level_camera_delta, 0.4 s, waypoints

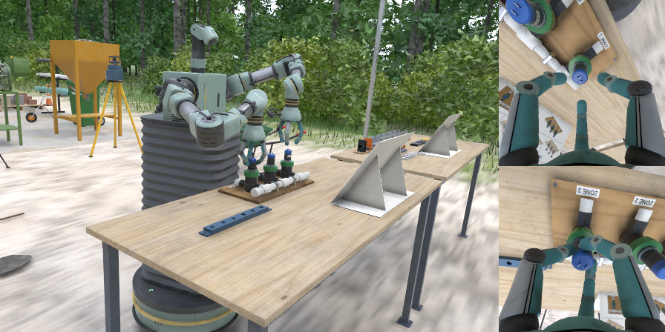R 31 356 1498, 0 100 0, 86 0 51, 25, tips 0 -20 145, 20 -7 142, -3 20 141. L 190 299 1708, 0 100 0, -70 0 72, 54, tips 0 36 147, 30 -17 147, -30 -17 147. Base. Camera 484, 1 24 97, 100 -6 0

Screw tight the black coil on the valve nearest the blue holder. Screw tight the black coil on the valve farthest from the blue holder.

R500491503500500500510t500493501i506509502m489502502 L500484568500486500505t500502500i503499500m497499500 B500500500
